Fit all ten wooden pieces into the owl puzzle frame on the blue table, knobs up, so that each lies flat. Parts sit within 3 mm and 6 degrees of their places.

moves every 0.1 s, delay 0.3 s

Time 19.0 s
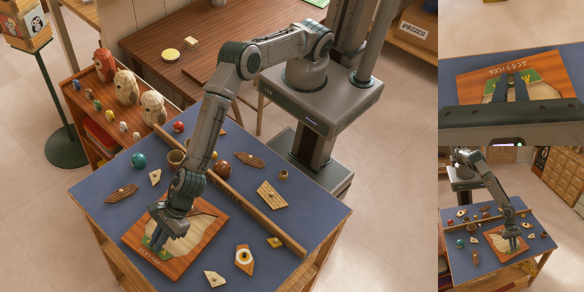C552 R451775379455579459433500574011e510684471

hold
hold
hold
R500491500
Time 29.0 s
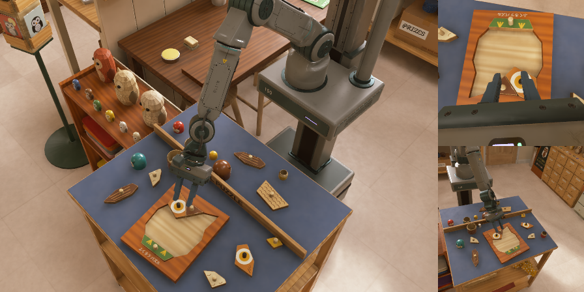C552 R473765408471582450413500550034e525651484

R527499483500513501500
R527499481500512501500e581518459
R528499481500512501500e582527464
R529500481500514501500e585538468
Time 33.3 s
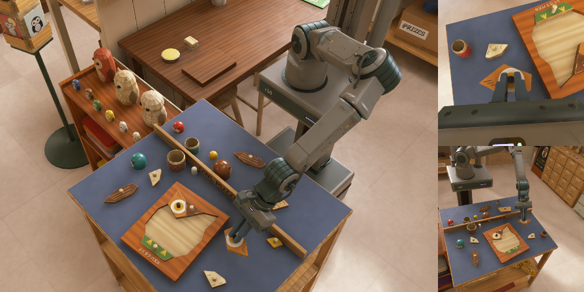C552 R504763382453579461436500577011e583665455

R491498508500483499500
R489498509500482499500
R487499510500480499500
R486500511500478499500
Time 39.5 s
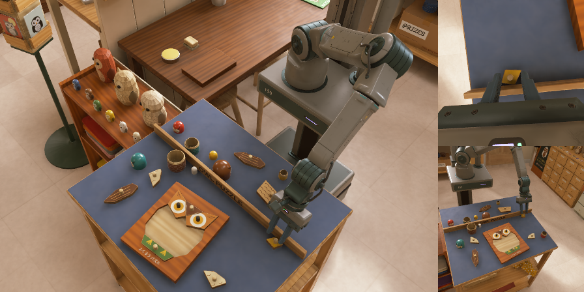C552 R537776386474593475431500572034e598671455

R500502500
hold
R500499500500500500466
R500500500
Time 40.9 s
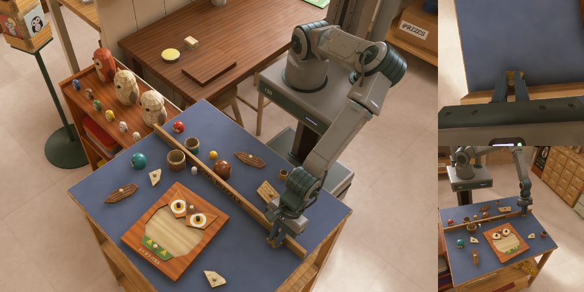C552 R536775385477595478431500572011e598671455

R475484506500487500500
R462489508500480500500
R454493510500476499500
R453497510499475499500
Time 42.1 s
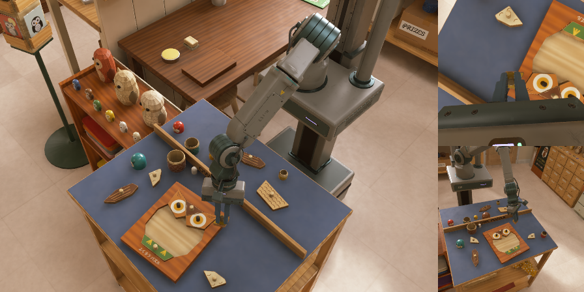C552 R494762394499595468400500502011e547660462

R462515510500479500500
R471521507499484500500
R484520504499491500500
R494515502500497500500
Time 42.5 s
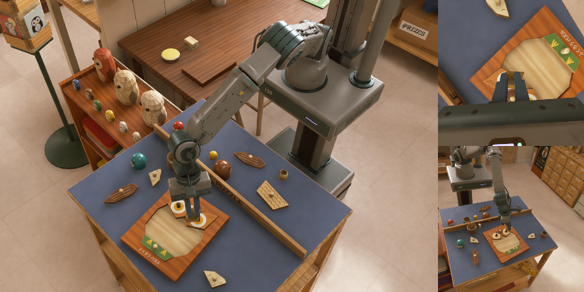C552 R475764398511595470406500467011e528670464

R500508500
hold
hold
hold
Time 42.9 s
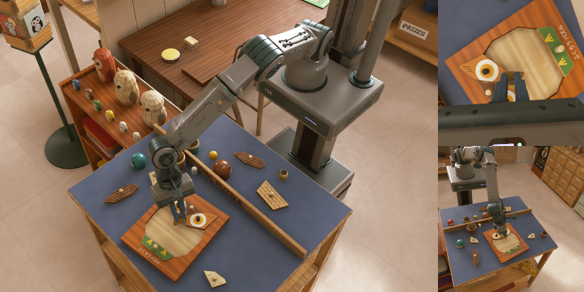C552 R469772400515595471410500456011e523677464

R500501499
R500504499
R500507500
R500508500
R500508501
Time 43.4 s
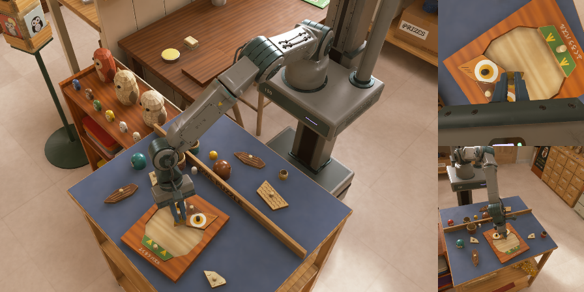C552 R469772400514595471410500456011e523678464

R500507501
R501505502
R500502501500500500510
R500500500500500500508
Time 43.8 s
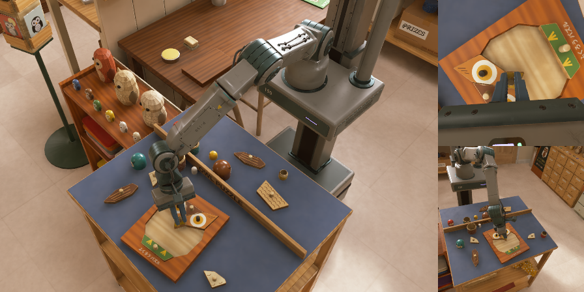C552 R469776400515595471410500456011e522679464

hold
hold
hold
hold
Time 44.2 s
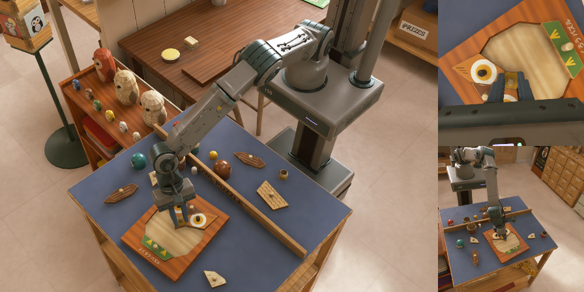C552 R469777400515595471410500456019e522679464

hold
R500491500
R500482500
R497477502499502500500
R493478505498505499515
R481483513497514499500
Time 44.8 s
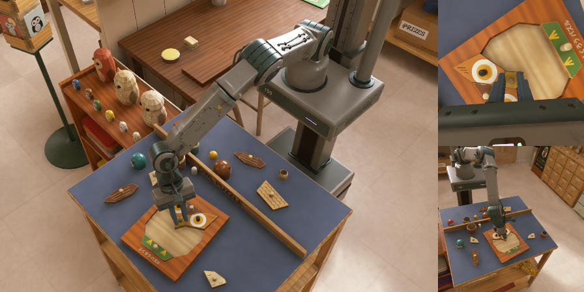C552 R469773400514595471410500456019e523677464

R471487520495522498500
R465492524493526498500
R464495525492526499500
R465498525493526500500
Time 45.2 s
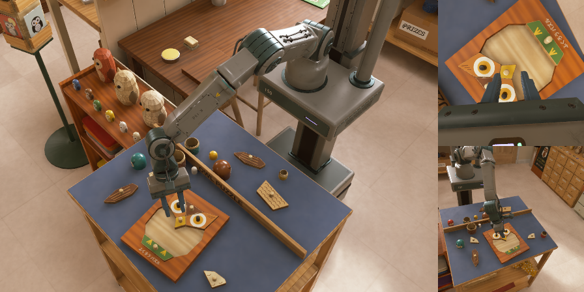C552 R462766405510593464403500474034e522671468

R465498525493526501500
R466499525493526501500
R466500525493526502500
R466501525493526503500
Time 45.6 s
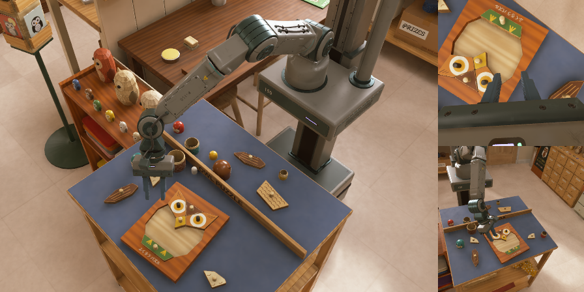C552 R446764415494588453401500513034e518667475

R466503525494526503500
R468505524495525504500
R472508521496521504500
R482511514497514503500
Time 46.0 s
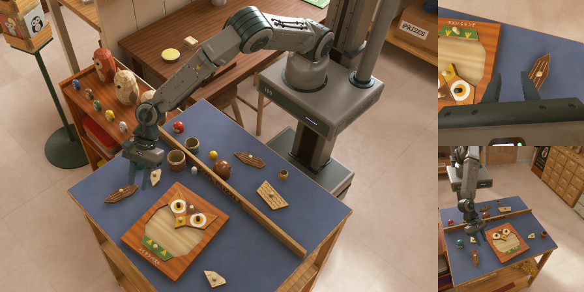C552 R432765426473582451413500549034e515665480

R492512506
R499508501500502500500
R500502500
hold
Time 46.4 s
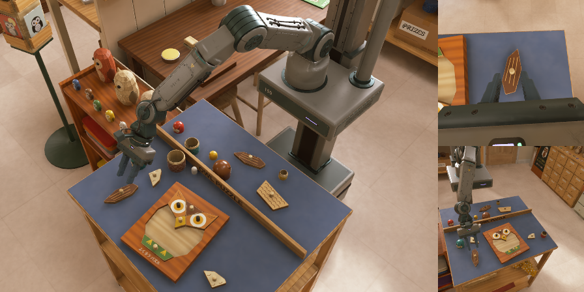C552 R424769432459579454425500567034e512667481

hold
R497505496
R494510492
R491516489
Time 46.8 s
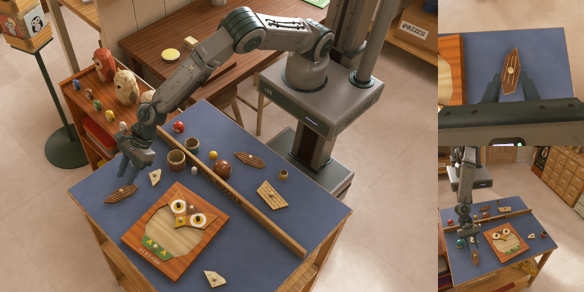C552 R424769432459579455426500567034e512667481

R491518489
R494516492
R497511496
R498505499
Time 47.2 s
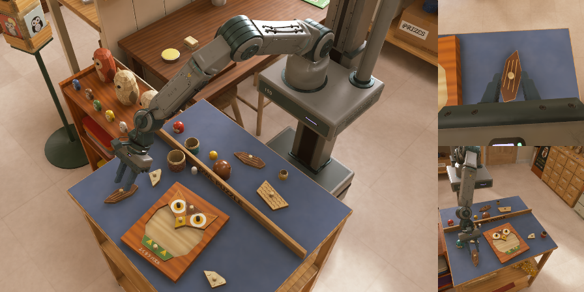C552 R420775428459579455426500567034e509674478

hold
hold
R500500500499500500466
hold
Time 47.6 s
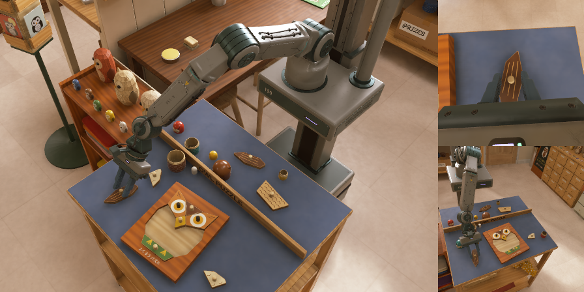C552 R419779427459579455426500567034e508677478

R500500500
hold
hold
hold
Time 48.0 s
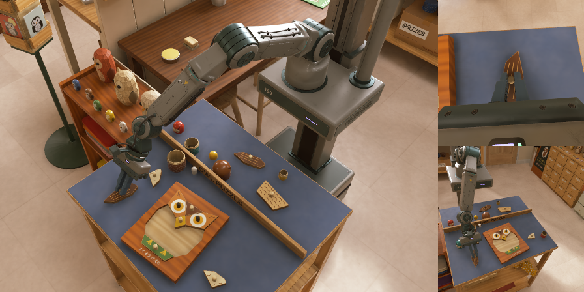C552 R419779427459579454426501567011e508677478

R501489500
R503478498500499500500
R511468492500498500500
R520466484500497500500
R530472476500496500500
R537483471501495500500
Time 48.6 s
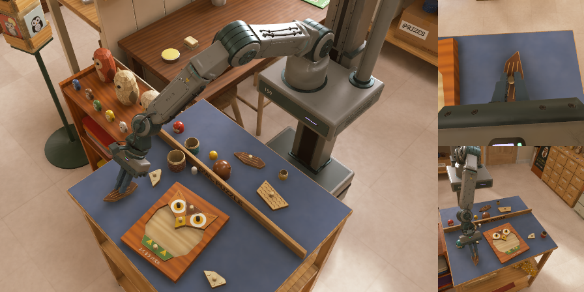C552 R420773427460579454425501566011e511672478

R541491469501494500500
R542494469500494500500
R542496468499494500500
R541499468500494500500
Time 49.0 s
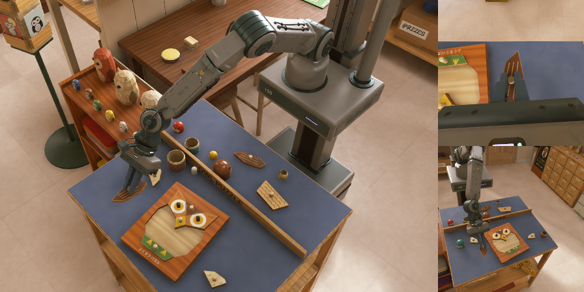C552 R434762416462579452421500561011e522664474

R541501468500493500500
R541501468500493500500
R542503469500494500500
R541506469500494500500
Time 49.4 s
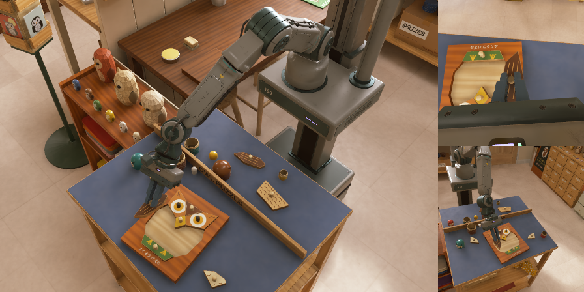C552 R452761402467579448416500554011e530661471

R537513472500495500500
R530520477500496499500e501510492
R518521486500497500500e493510496
R506517495e490508499
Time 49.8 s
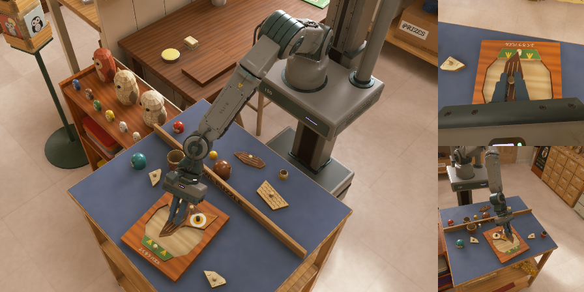C552 R469763389472579445411500546011e537661466

R501510500e492505501
Re496502501
hold
hold
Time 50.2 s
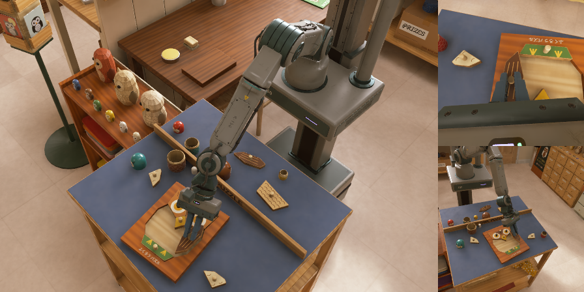C552 R476771384473579445410500543011e534665465

hold
hold
R498501500
R497503500
R497506500
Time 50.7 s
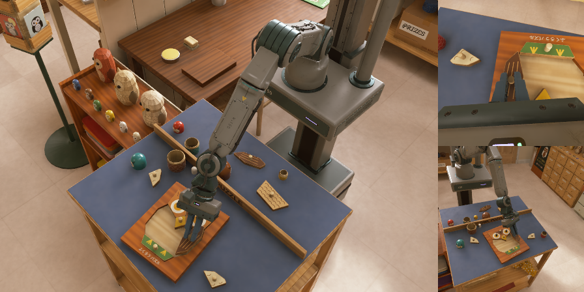C552 R476772384473579444410500543011e534665465

R499507500
R500505500
hold
hold
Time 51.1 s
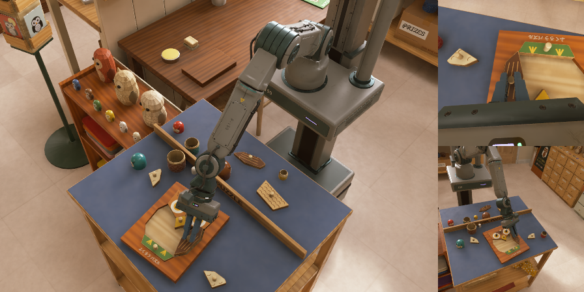C552 R475774384473579444410500543011e532666465

R501502500
R502505500
R502505500
R501502500500501500510
R501501500500500500508
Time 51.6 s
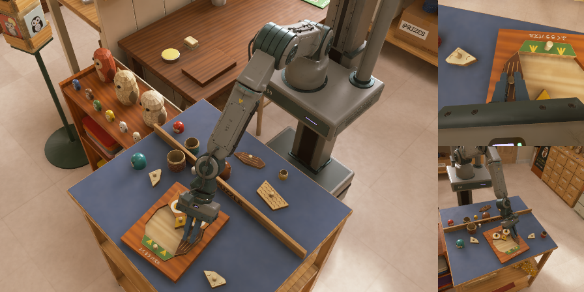C552 R475775384473579444410500543011e531667465

hold
hold
hold
hold
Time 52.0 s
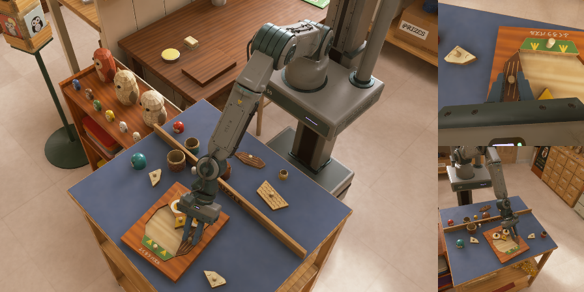C552 R476776384473579444410500543019e530667465

R500491500
R501482501500501500500
R506476508500505500500
R511477516500509499515
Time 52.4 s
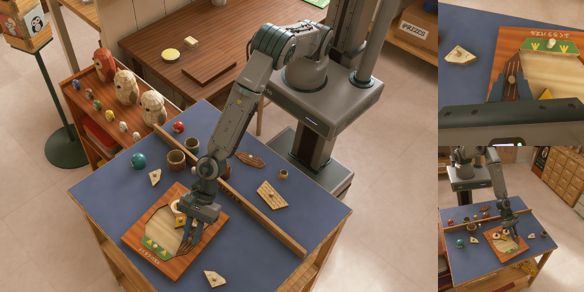C552 R476775384473579444410500543019e531667465

R513483521500511499500
R516494525502512499500e492479524
R516499527502513500500e478482530
R519497530501516500500e486483527
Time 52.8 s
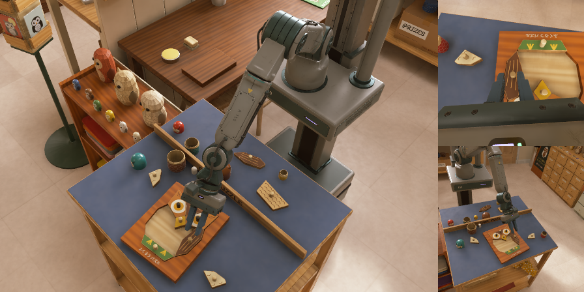C552 R479765389468579447415501553034e538657469

R523495533500518500500
R526498536501519499500
R525499538501520499500
R524500538501520499500
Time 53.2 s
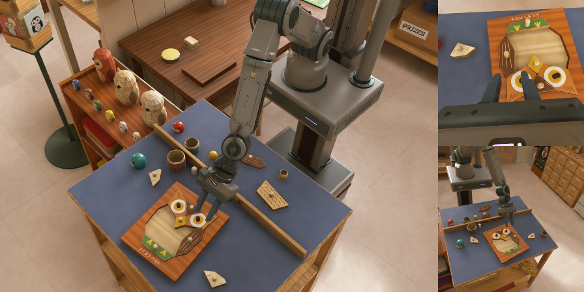C552 R487764402457580457429500571034e533650480

R526500538501520499500
R526501538501520499500
R525501538501520500500
R525501538501520499500
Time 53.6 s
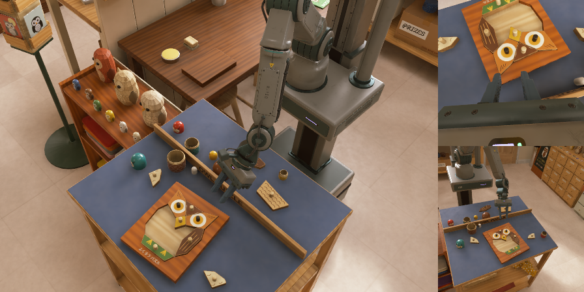C552 R498763418448580471452501588034e540643483

R526501538501521499500
R526501538501521499500
R526502538501520499500
R526502538501520499500
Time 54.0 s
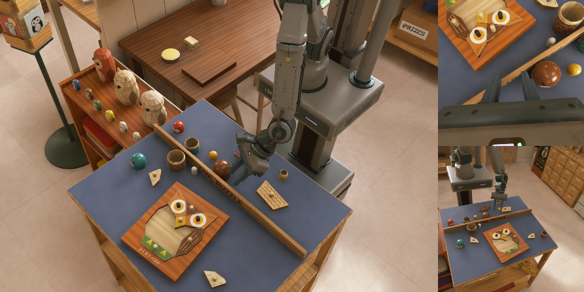C552 R509764434442581488480501598034e547639484

R526503538501520499500
R525505536500520499500
R524507533500518499500
R517510524500513499500
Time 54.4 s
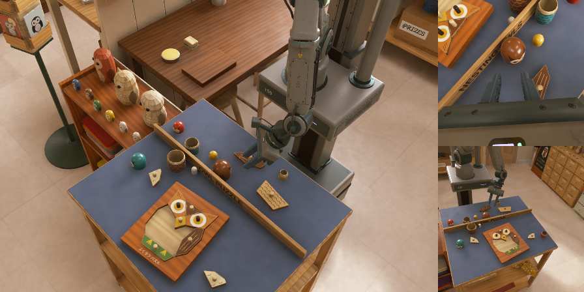C552 R520764450442581505509500600034e552637485

R510512514501508499500
R504509505
R501504501
hold
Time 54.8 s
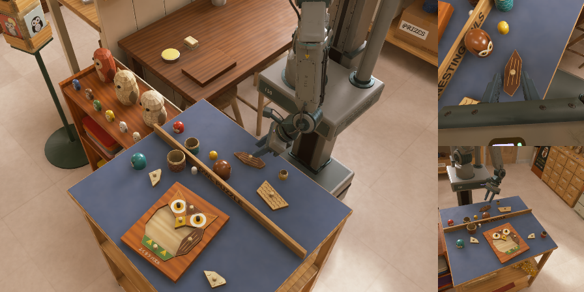C552 R527768461445582516528500596034e554638483

hold
R495505500
R491511501
R488517502
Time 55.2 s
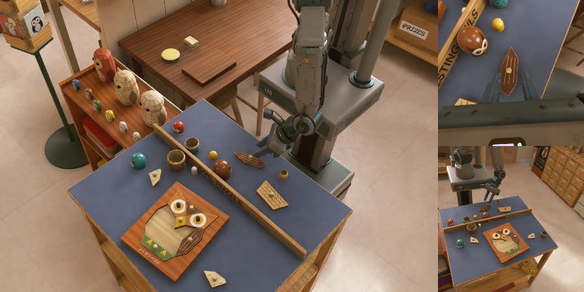C552 R527769461445582517529500596034e553639482

R487519501e487514487
R490516501
R495512501
hold
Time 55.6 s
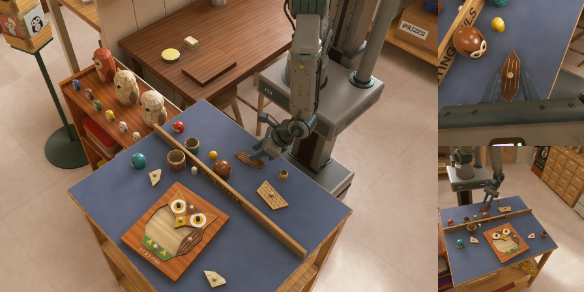C552 R523776461445582517529499596034e550643478

hold
R500500500
R500500500499500500466
hold
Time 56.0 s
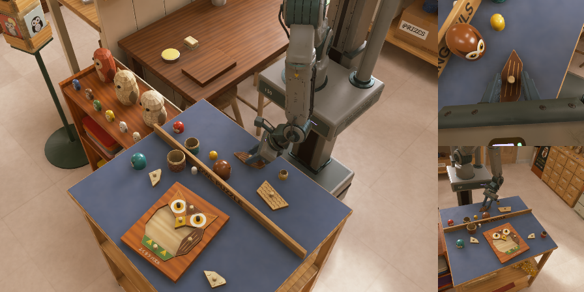C552 R522779462446582517529500596034e548646476

R500500500500500500500
hold
R500500500
hold
hold
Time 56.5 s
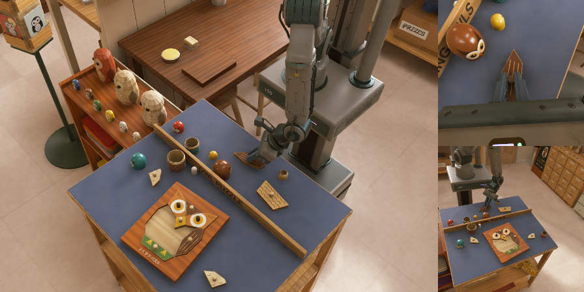C552 R522779461446582517529500596011e548646475

R500488500
R498475499500499500500
R493462496500496500500
R487456490500493500500
R477461482500488500500
R470472476500483500500
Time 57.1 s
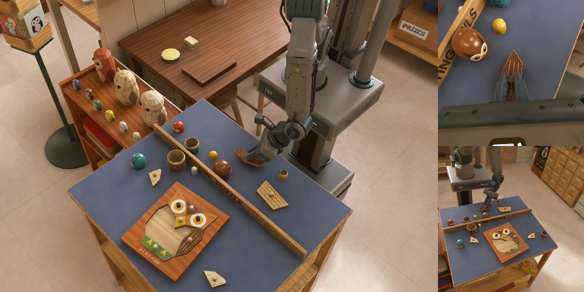C552 R521772461445582516528500596011e550639484

R466483472500480500500
R465489472500480500500
R465493473499480500500
R465495473499480500500
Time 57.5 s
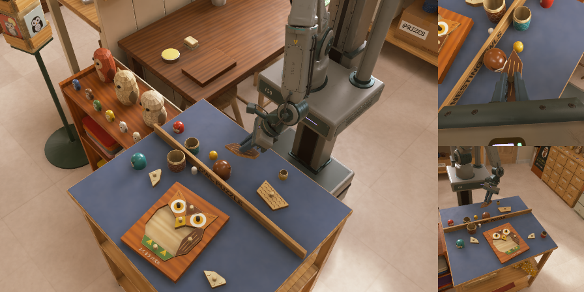C552 R511757453443582505508500600011e550633495

R466496473499480500500
R467497472499480500500
R467498472500480501500
R467499472500480501500
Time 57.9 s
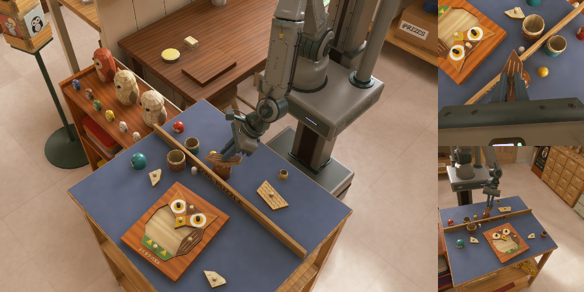C552 R496754441445582488479500598011e544634496

R466500473499480500500
R466501473499480499500
R467502473499480500500
R467503472500480500500
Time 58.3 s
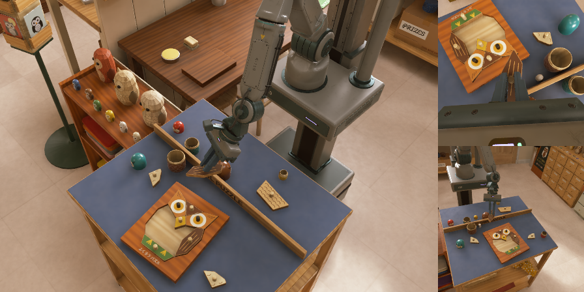C552 R482753429450582473452499588011e536638495

R467504472500480500500
R466505473499480500500
R468509473499479500500
R469513473499480499500
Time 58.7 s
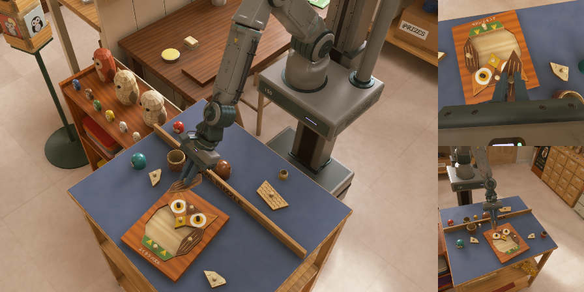C552 R468755418460582460428499570011e518647498

R473524478499484499500
R480534484499488500500
R491532490499493500500
R498523496500497500500
